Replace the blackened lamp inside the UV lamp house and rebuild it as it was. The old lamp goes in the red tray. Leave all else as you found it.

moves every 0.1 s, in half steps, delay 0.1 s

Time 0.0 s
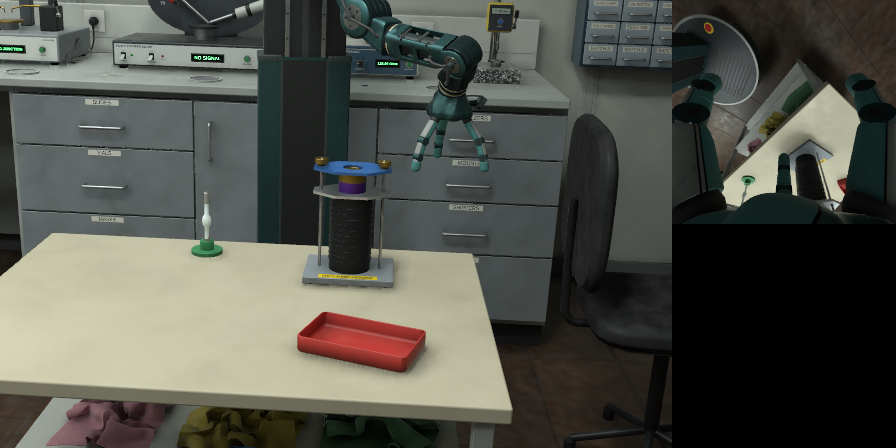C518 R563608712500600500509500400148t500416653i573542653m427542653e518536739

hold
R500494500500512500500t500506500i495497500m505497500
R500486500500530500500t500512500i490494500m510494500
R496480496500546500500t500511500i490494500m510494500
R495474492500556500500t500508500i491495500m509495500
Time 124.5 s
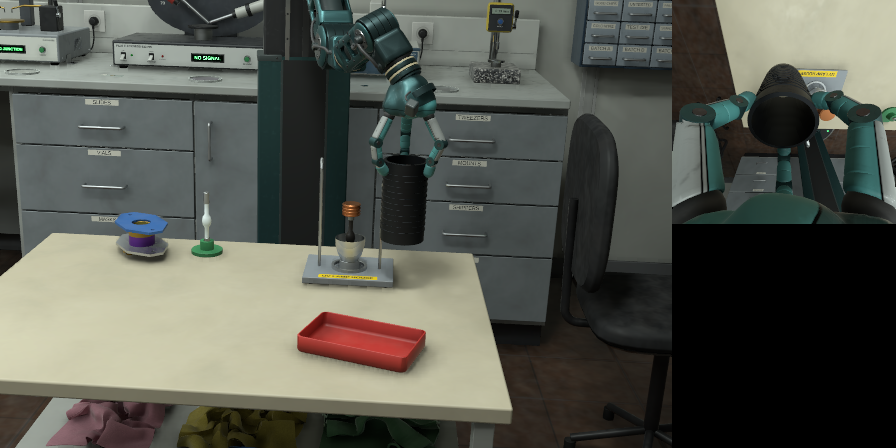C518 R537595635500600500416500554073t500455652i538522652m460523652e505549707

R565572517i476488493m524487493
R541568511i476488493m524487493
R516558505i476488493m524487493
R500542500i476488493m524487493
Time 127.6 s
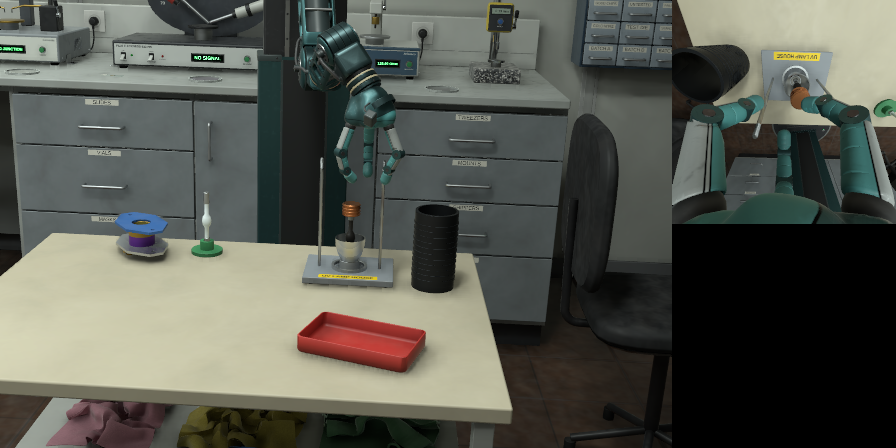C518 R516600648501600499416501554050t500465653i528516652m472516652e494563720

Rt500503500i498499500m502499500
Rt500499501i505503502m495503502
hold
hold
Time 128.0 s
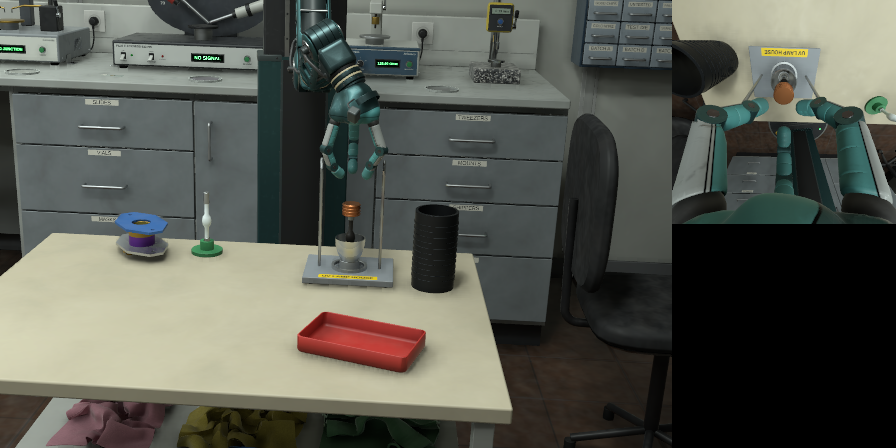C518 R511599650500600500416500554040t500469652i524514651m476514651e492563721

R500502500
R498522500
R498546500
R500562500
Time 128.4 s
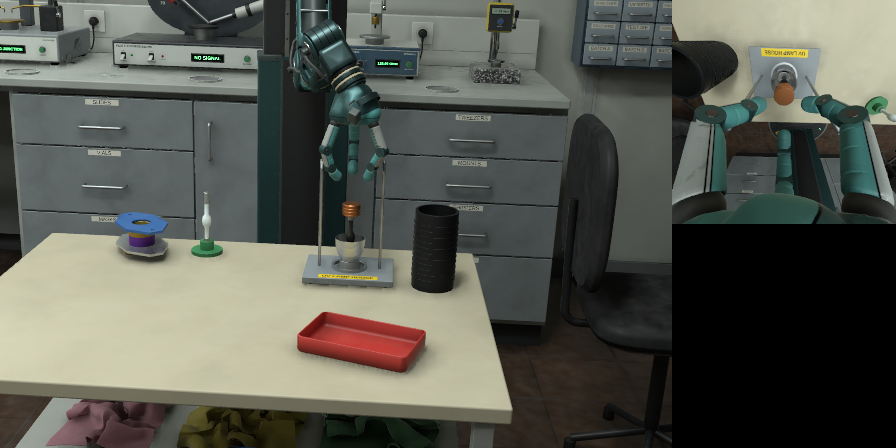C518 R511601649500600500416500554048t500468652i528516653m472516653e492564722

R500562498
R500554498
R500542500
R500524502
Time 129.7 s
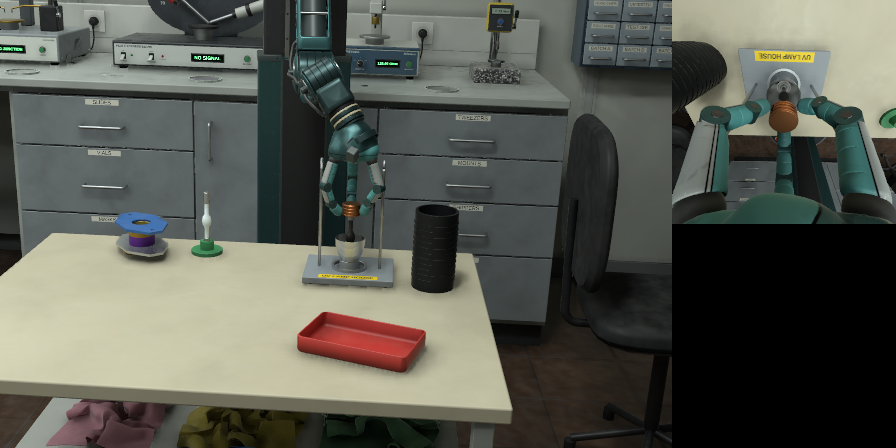C518 R511617649500600500416500554037t500473652i523513653m477513653e491565724

Rt500504500i495497499m505497499
Rt500504500i495497499m500500499
Rt500501500i498499499m503499499
Rt500509496i487492493m515492493
Rt500517492i478487487m524486487
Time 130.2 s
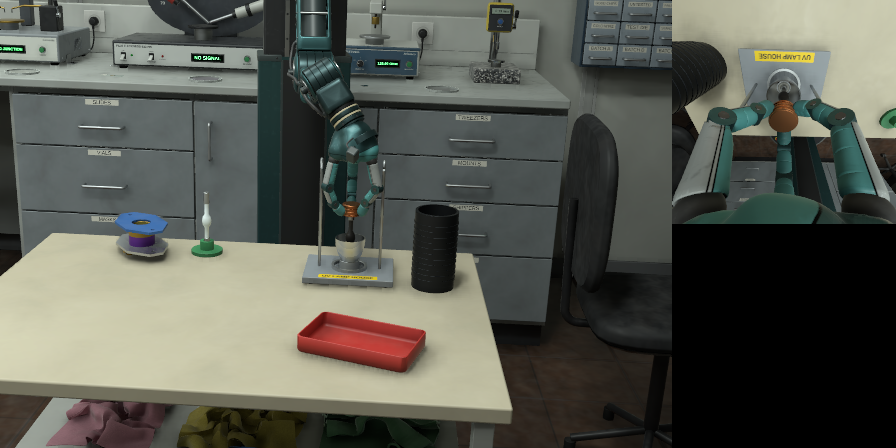C518 R511617649500600500416500554028t500478653i518511653m480512653e491565724

Rt500517491i477487486m524486486
Ri478488487m523487487
Rm522487487
Rt500517492
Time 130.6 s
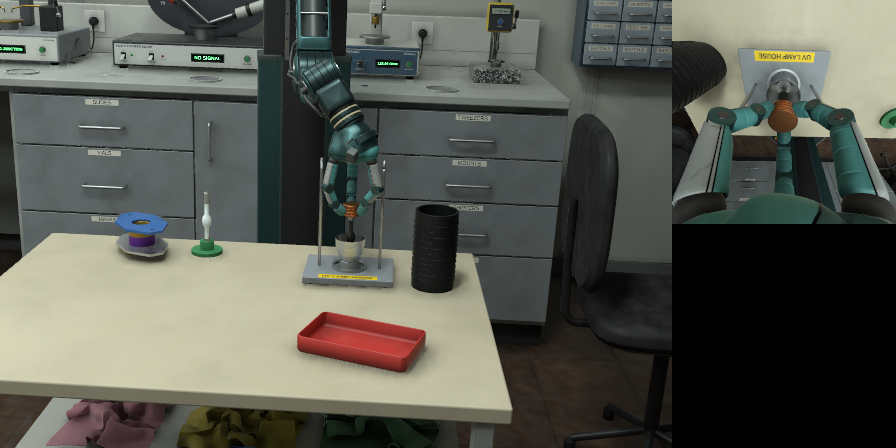C518 R511617649500600500416500554024t500479652i517510652m482510652e491565724

hold
R502496500
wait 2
R500496500
hold
R500492500t500521489i475485483m526484483
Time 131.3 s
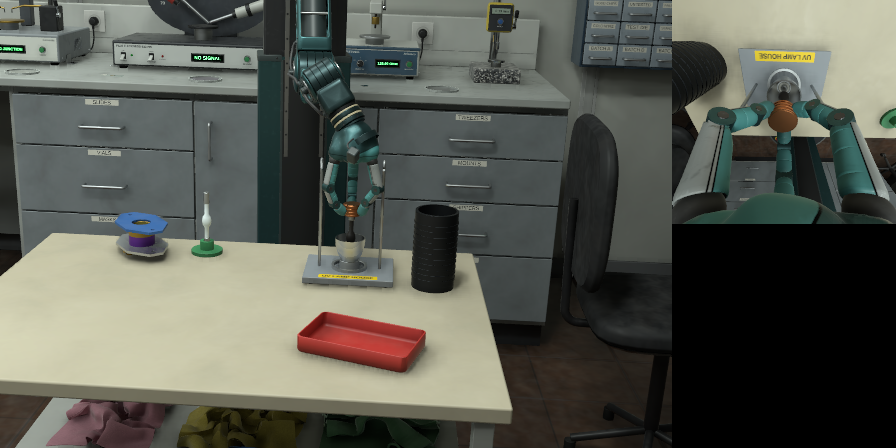C518 R511617649500600500416500554024t500479652i517510652m482510652e491565724

R500484500t500523488i472484481m529483480
R500478500t500524487i471483480m530482479
R500474500
R500468500
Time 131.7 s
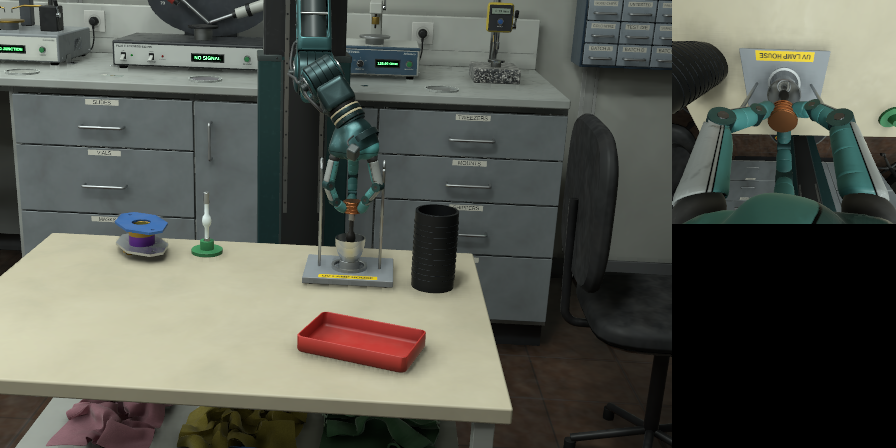C518 R511615649500600500416500554024t500479652i516509652m482510652e491565724

R500468500
R500478502
hold
hold
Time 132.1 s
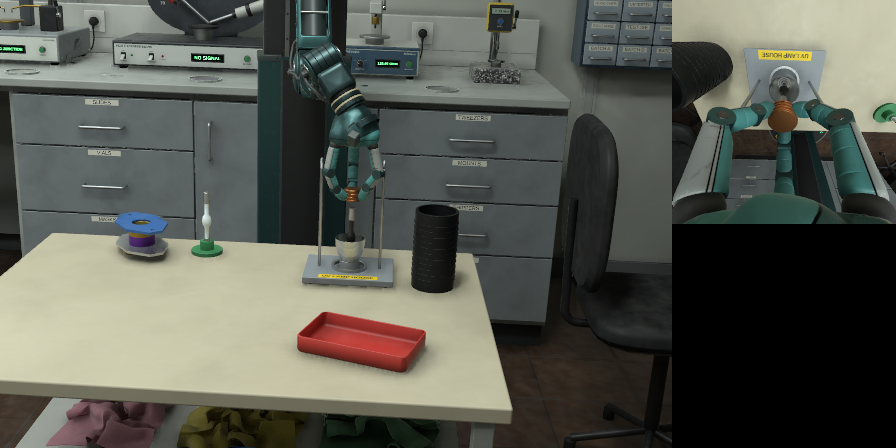C518 R511609649500600500416500554023t500479652i516509652m483510652e491565723

R498502500
hold
R497500482
R496500448
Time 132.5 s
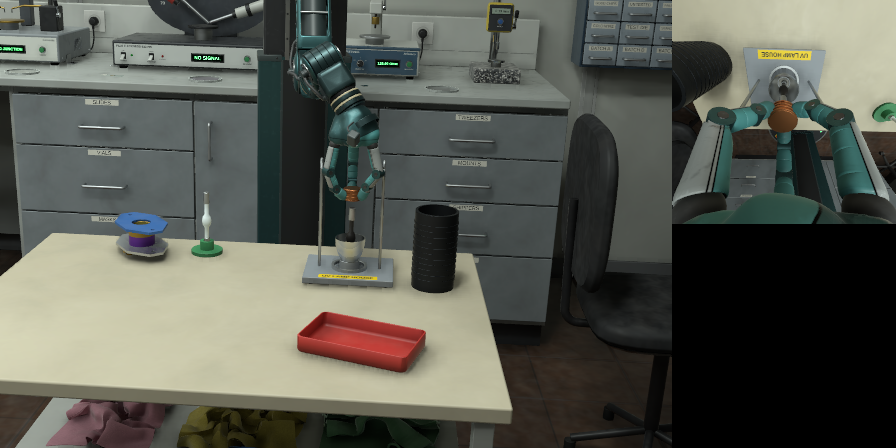C518 R511610649500600500416500554023t500479652i516509652m483510652e491565723

R489498417
R476498400
R455498406i472483480m529482480
R432498426i472483480m529482480
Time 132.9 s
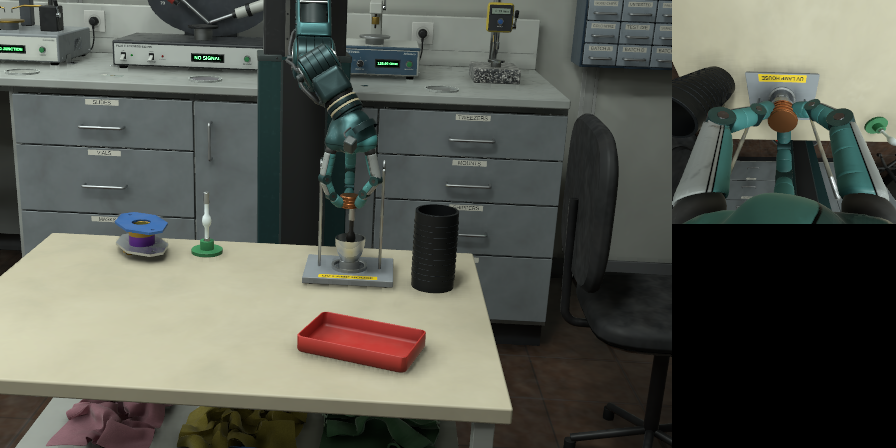C518 R509610634500600501416500554023t500479652i516509652m483510652e491554709

R411502455i472483480m529482479
R401510486i472483480m529482479
R404520520i472483480m529482479
R419530554i472483480m529482479
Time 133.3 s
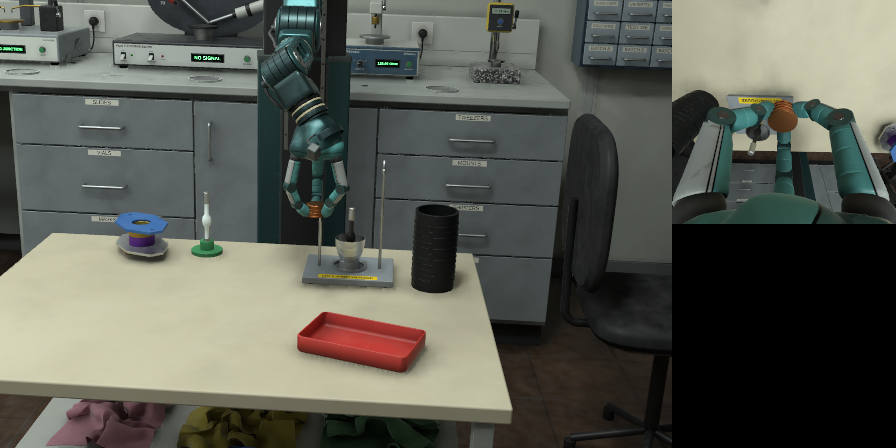C518 R492611624500600500416500554023t500479652i516509652m483510652e482540698

R436538577i472483480m529482479
R445540588i472483480m529482479
R447544586i472483480m529481479
R452556578i472483480m529481479
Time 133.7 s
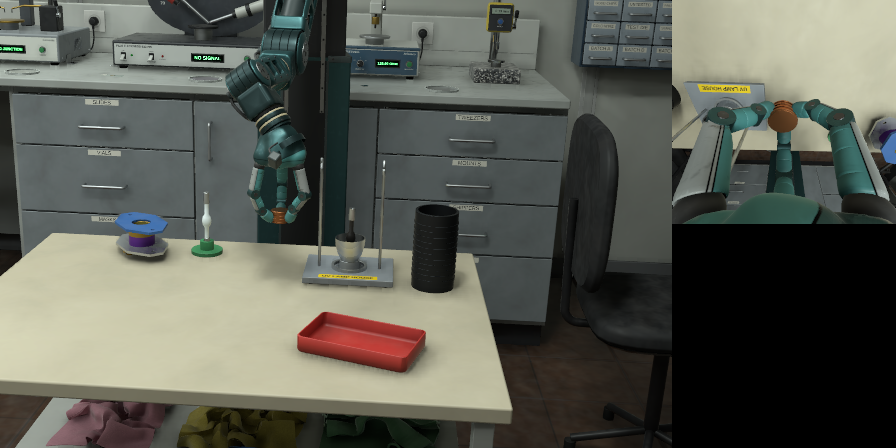C518 R477618638500600500416500554023t500479652i516509652m483510652e476555712

R461574559i472483480m529481479
R477594534i472483480m529481479
R491596513i472483480m529481479
R498578504i472483480m528481479
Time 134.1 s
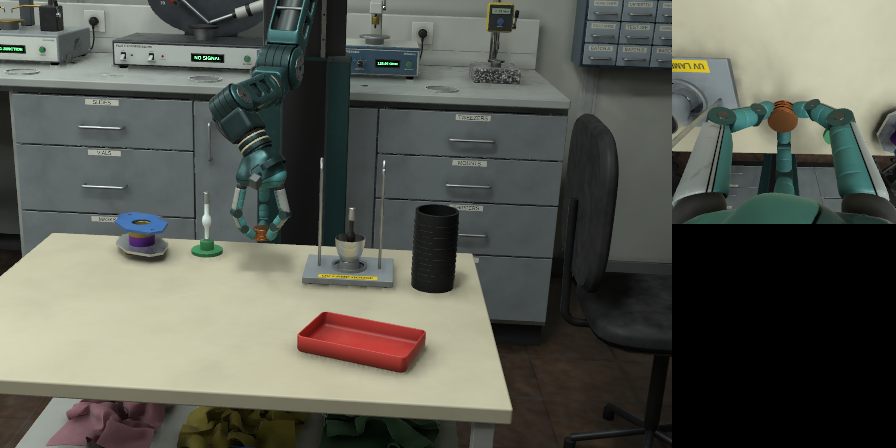C518 R469633650500600500416500554023t500479652i516509652m483510652e473562721

R500554498t500524486i472483480m528481479
R500536500i472482480m528481479
R500520500i472482480m528481479
R500508500t500524487i472482480m528481480
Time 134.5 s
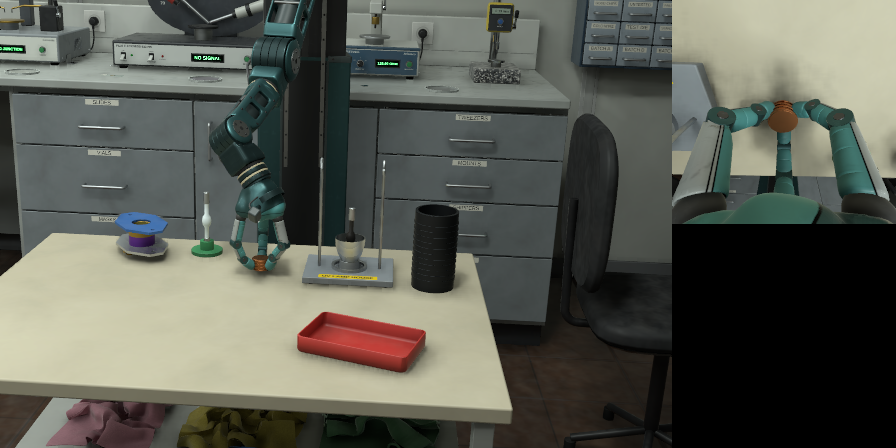C518 R469647651500600500416500554023t500479651i516509652m483510652e471557715

Ri472482480m528481480
Ri472482480m528481480
Ri472482480m528481480
Ri472482480m528481480
Ri472482480m528481480
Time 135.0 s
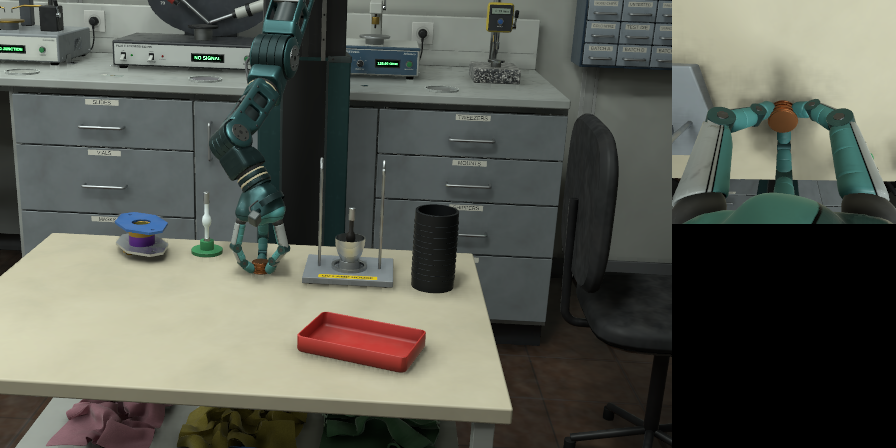C518 R469648651500600500416500554023t500479651i516509652m483510652e471556714

R500500502i472482480m528481480
Ri472482480m528481480
Ri472482480m528481480
Ri472482480m528481480
Ri473482480m528481480
Rt500520490i477485485m523484485
Rt500508497i491494496m509493496
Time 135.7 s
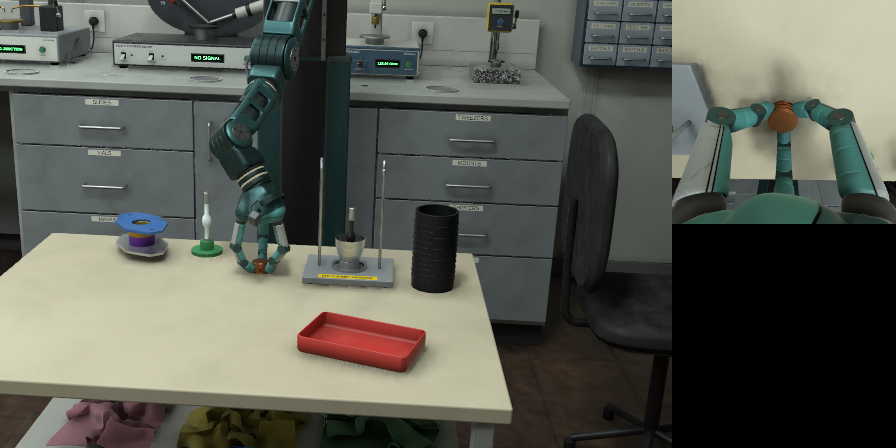C518 R468648651500600500416500554023t500479651i516509652m483510652e471556715

R500498500t500499500i500500501m500500501
Rt500499500i501500500m499500500
Rt500499499i501501499m499501499
Rt500499499i502501499m499501499
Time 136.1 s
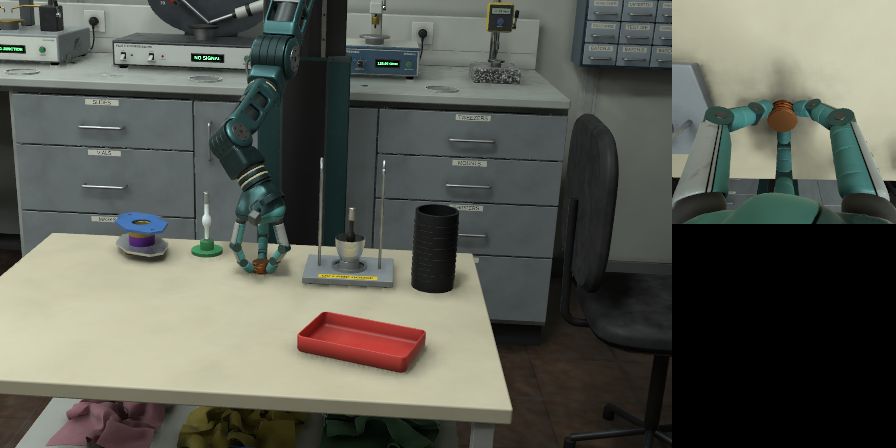C518 R469647651500600500416500554028t500476652i518510653m481511653e471557715

Rt500496500i505503500m495503500
Rt500490500i509505500m492505500
R500494500t500501501i500500501m501500500
R500470498t500504500i495497499m506497499
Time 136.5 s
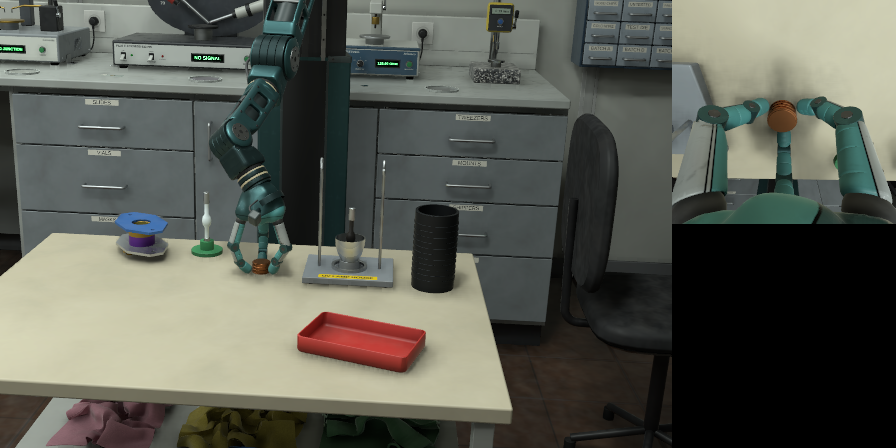C518 R468647651500600500416500554041t500469652i524514652m475514652e471557715

R500440498t500514496i483490493m517490493
R502412500t500501500i499499500m502499500
R506398498t500501500i498499500m502499500
R519396485t500508498i491495496m509495496
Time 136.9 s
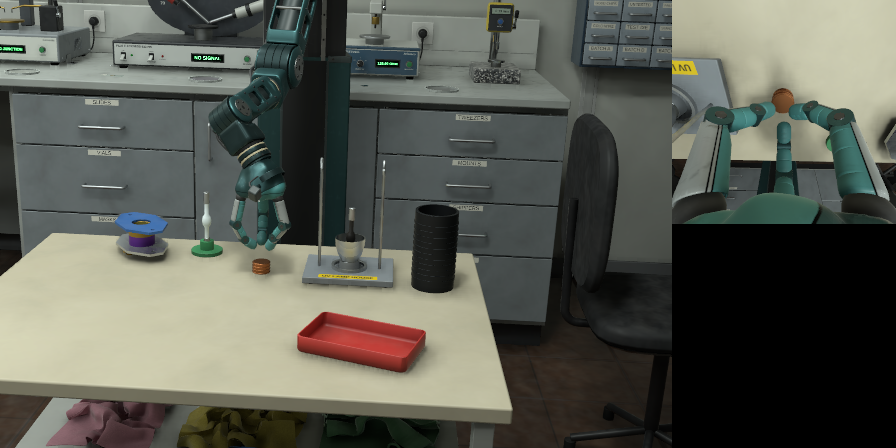C518 R469633651500600500416500554022t500478651i515509650m485509650e473562721

R535402469t500499501i501501501m499501501
R552414452t500497502i507504503m493504503
R565428443
R571432437
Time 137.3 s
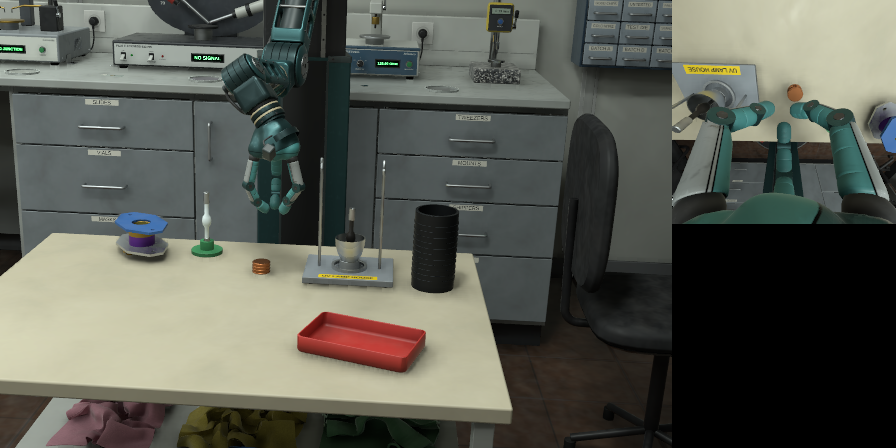C518 R477614643500600500416500554024t500478652i517510652m483510652e476561719

R571434439
R572434448
R575438464
R578452504
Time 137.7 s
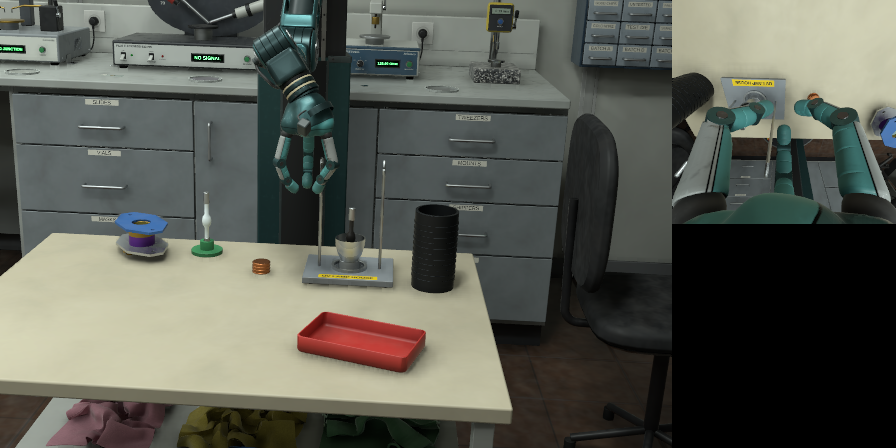C518 R492600632500600500416500554030t500477652i520512653m480512653e482552707

R577468546
R568486580
R555500587
R537522569
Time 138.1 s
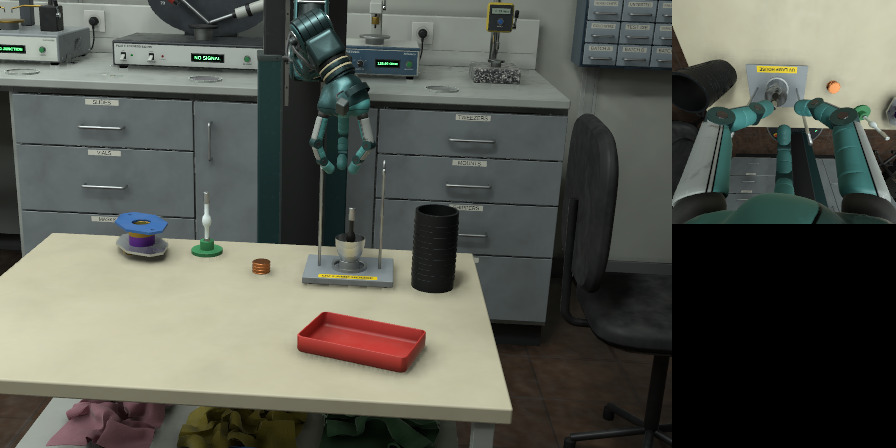C518 R507594642500600500416500554030t500477652i520512653m480512653e489556712

R519534540
R509528517
hold
hold
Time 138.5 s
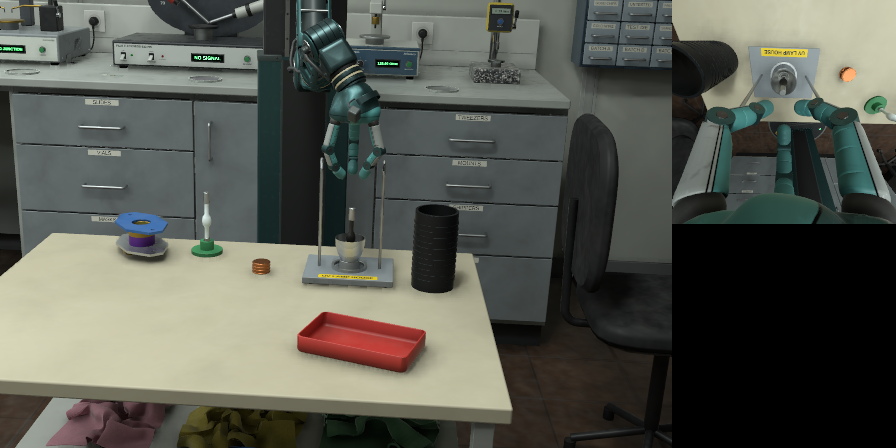C518 R511599649500600500416500554030t500477652i520512653m480512653e492563721

hold
R500524498
R500552496
R500570498
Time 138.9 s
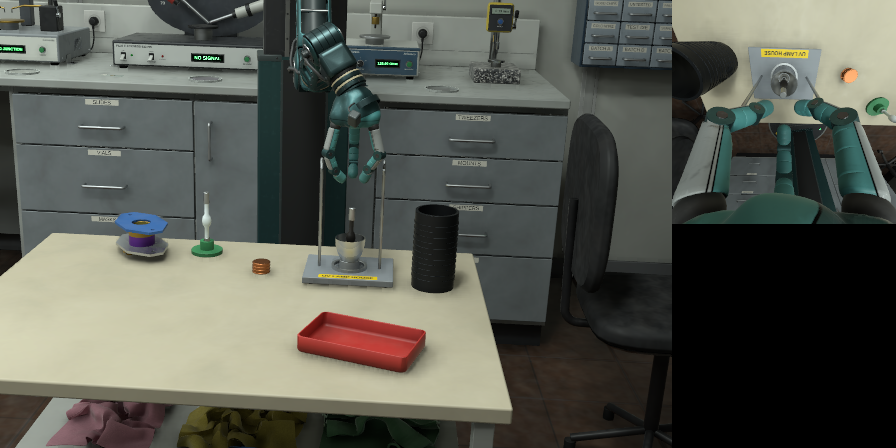C518 R511603649500600500416500554030t500477652i520512653m480512653e492563721

R502570498
R502560498
R500544500
R498524500
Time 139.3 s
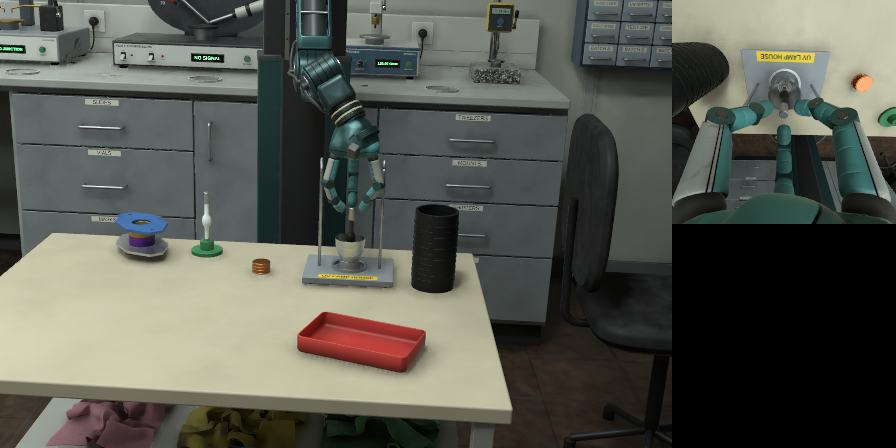C518 R512616649500600500416500554030t500477652i520512653m480512653e492565723

hold
R500500500
hold
Rt500503500i497499500m503499500
R500502500t500505500i496497500m504497500
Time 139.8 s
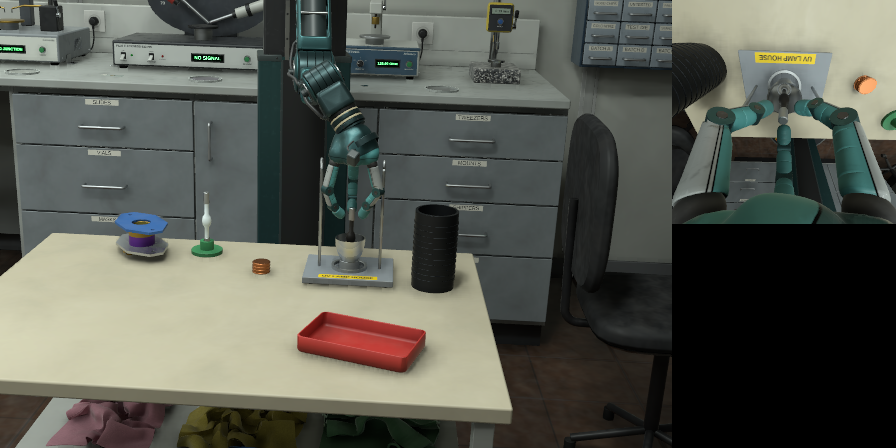C518 R512618649500600500416500554030t500477652i520512653m480512653e491565724

R502506502t500505500i495497500m505497500
Rt500505500i495497500m505497500
Rt500505500i495497500m505497500
Rt500505500i495497500m505497500
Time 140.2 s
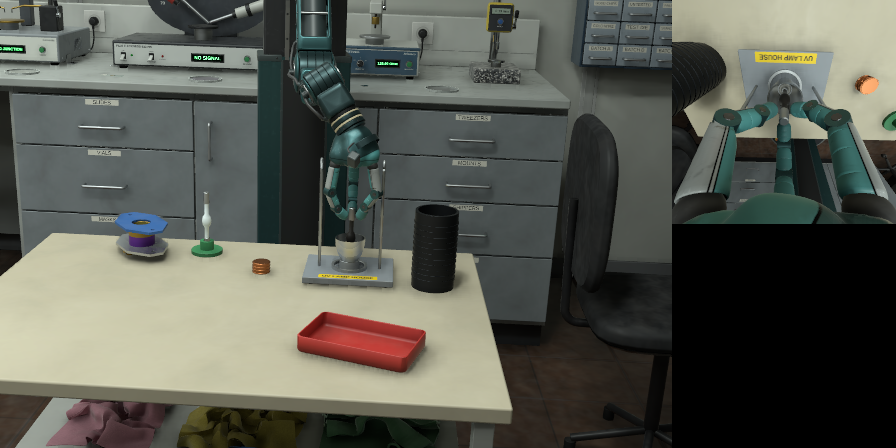C518 R512619649500600500416500554017t500483652i515508653m485508653e492565724

Rt500505500i495497500m505497500
Rt500505500i495497500m505497500
Rt500504498i494496497m506496497
Rt500514492i482489487m518489487
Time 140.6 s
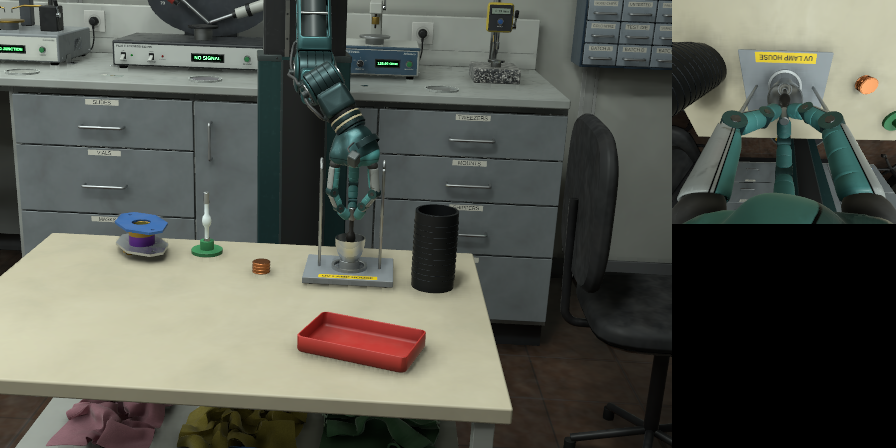C518 R512619649500600500416500554008t500488653i511506654m489506654e492565724

Rt500522485i471484476m529483476
Rt500525483i469482473m531482473
Rt500524484i470483474
hold
Ri470483475
R500496500
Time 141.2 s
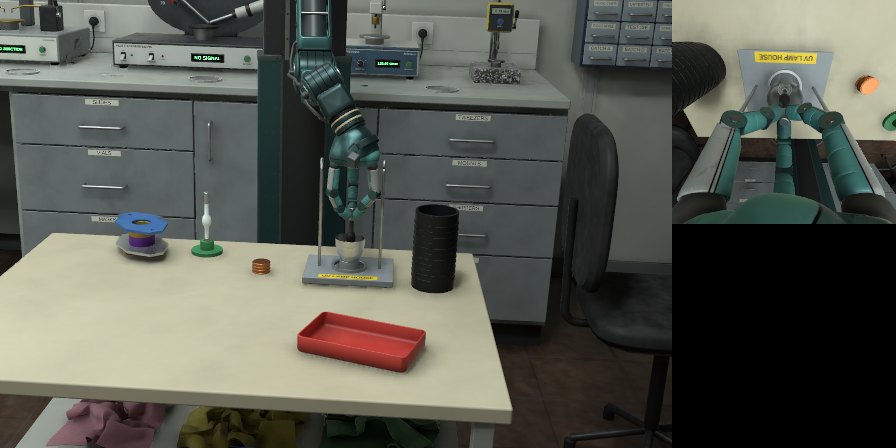C518 R512619649500600500416500554005t500489652i509505652m490506652e492565724

hold
R500496498
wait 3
R500486500
R500476500
R500468500
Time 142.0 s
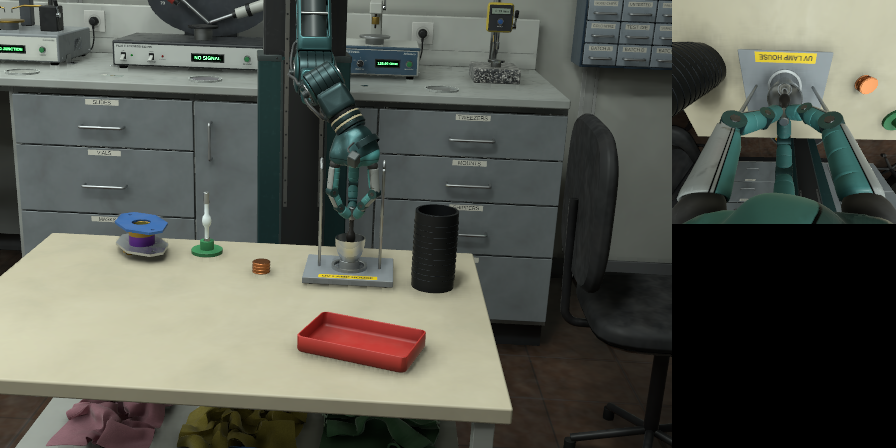C518 R512618649500600500416500554005t500489652i509505652m490506652e492565724

R500464500
R500446500
R500440504
R500448502
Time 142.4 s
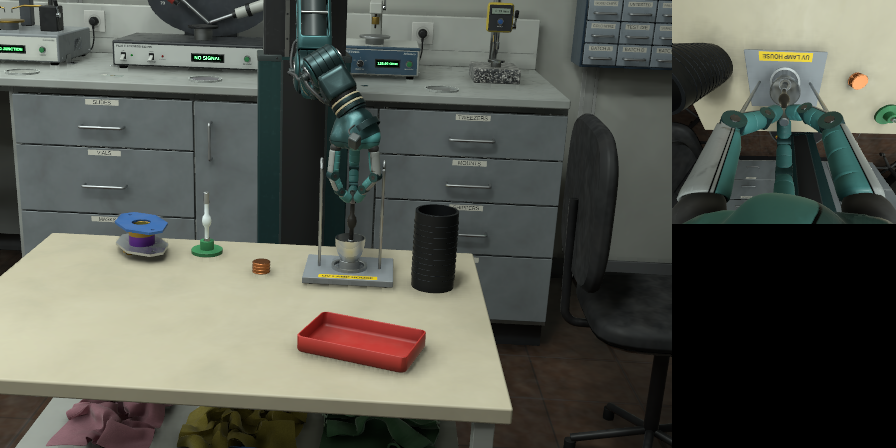C518 R512609649500600499416501554005t500489651i509505652m490506652e492565723

R500456500
R500472500
hold
hold
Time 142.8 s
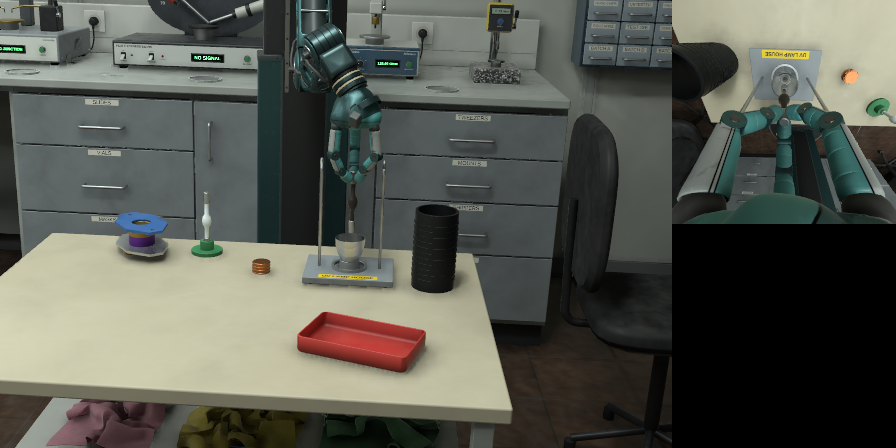C518 R512601649500600500416500554005t500489651i509505652m490506652e492563721

R500500500
hold
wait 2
R500502500
hold
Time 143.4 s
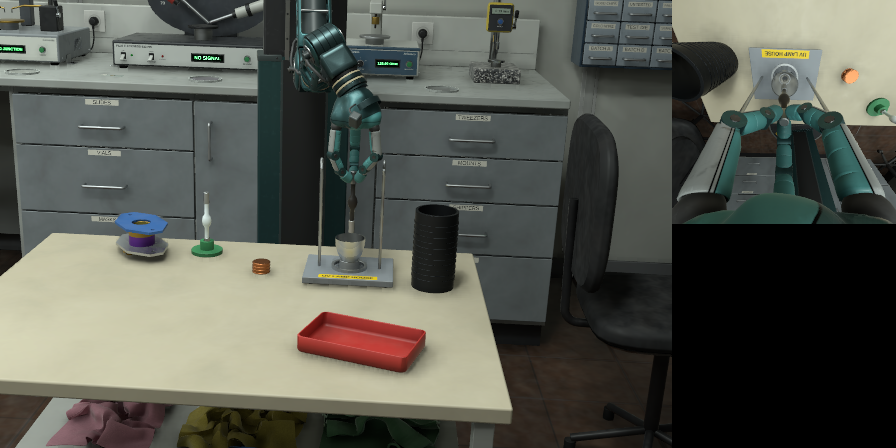C518 R512601649500600500416500554005t500489651i509505652m490506652e492563721

hold
hold
R510464497
R525430492498498500500
R549420486483490493500
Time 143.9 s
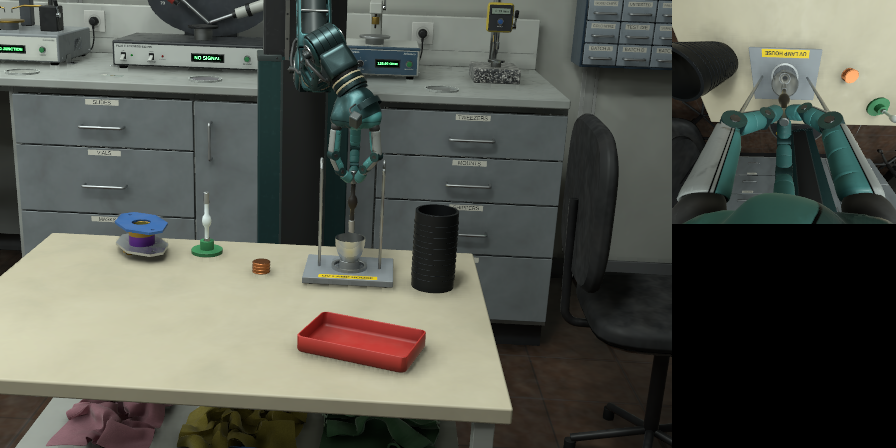C518 R512599649500600500416500554005t500489651i509505652m490506652e492563721

R572434484469480485500
R586442481463478483500
R594442477463478483500
R596444476467478481500
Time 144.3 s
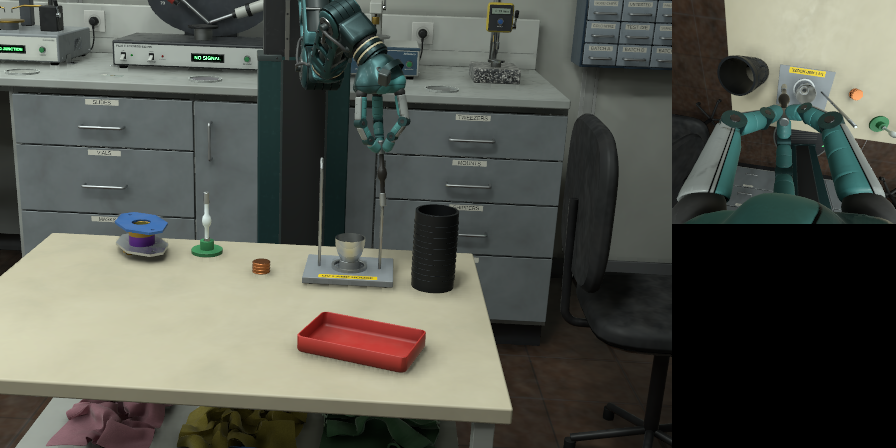C518 R526584645509598482411516543005t500489651i509505652m490506652e496562720

R596444474473478482500
R594444473481480484500
R594444473487482485500
R596444476491482485500
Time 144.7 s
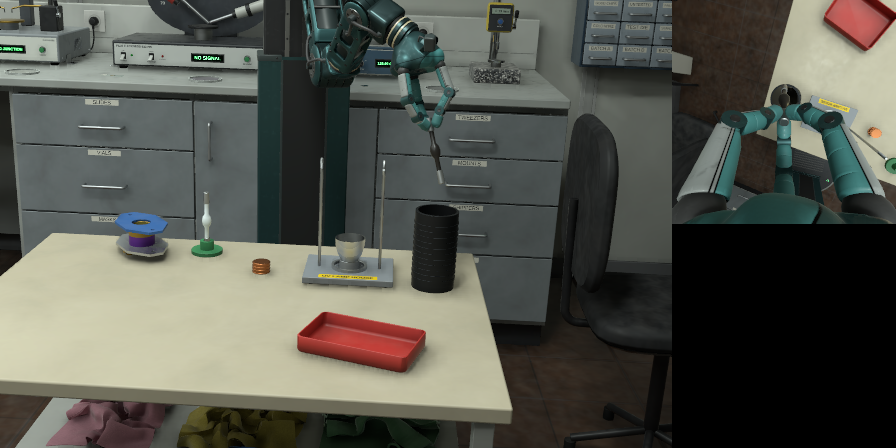C518 R547572639524591466409533524005t500489651i509505652m490506652e502559717

R596442480491482485500
R597442488491482485500
R597444496491482483500
R598444504491482483500
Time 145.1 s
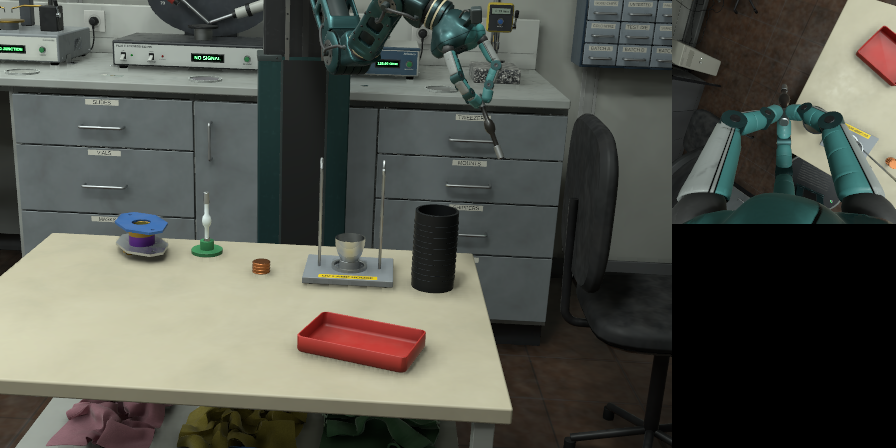C518 R568560634538585465411544509005t500489651i509505652m490506652e510551710

R598442510493484483500
R597442514493484483500
R597444516493484485500
R597444516501484488500
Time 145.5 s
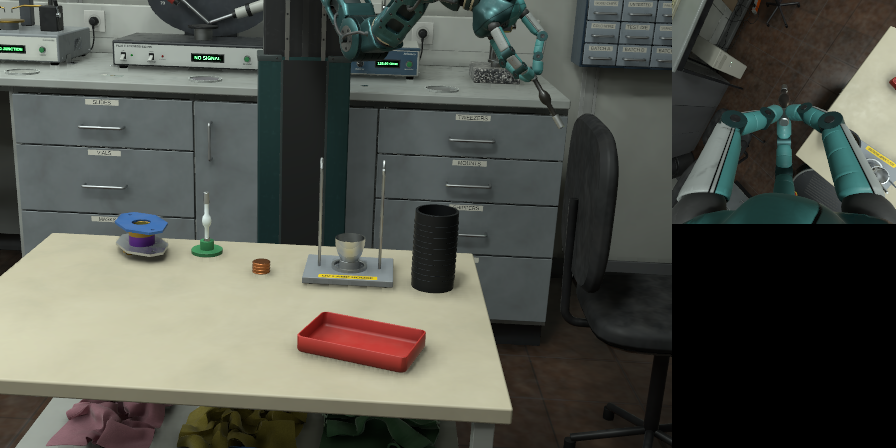C518 R589548636552578466416554496005t500489651i509505652m490506652e518544707

R599442514511486493500
R599440514516488495500
R597442514516488497500
R585448513514490497500
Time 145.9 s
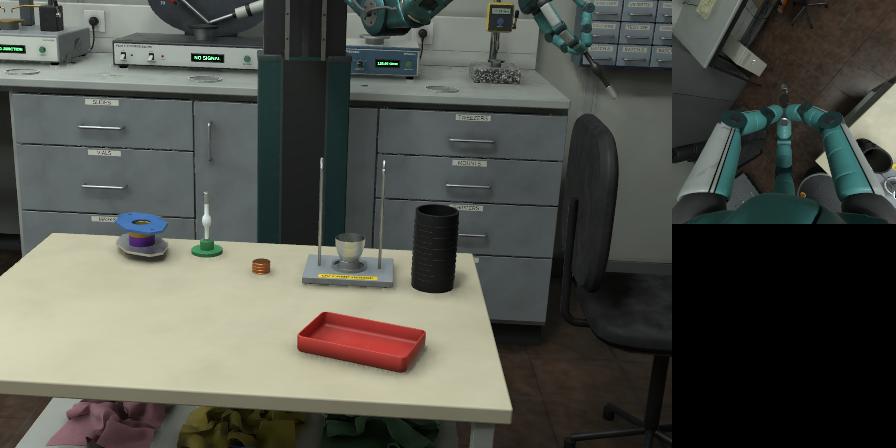C518 R610536639559577476420559491005t500489651i509505652m490506652e529528703

R569458510512492497500
R540476505
R514490501502498498500
hold
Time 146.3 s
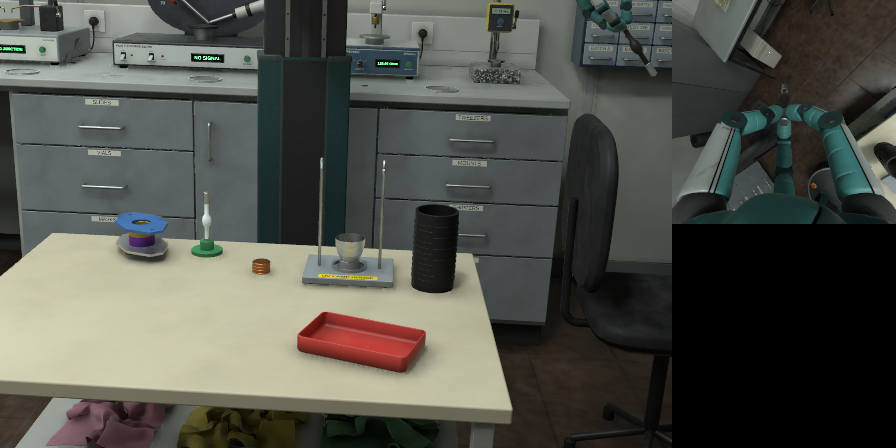C518 R625527642562578486421561491005t500489651i509505652m490506652e538508700

hold
B500500499
B502500493
B505500481
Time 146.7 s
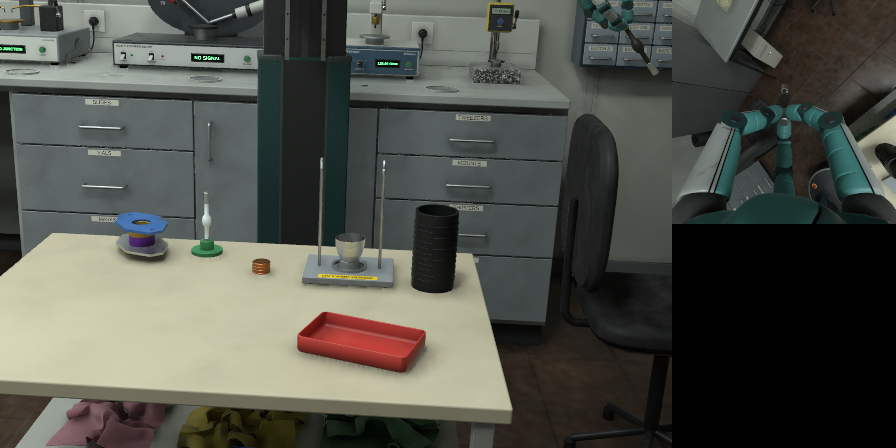C518 R625527642562577487422561491005t500489651i509505652m490506652e538508700

R496500498 B508500466
B511500452
R492502494 B513499441
R494500496 B516499433
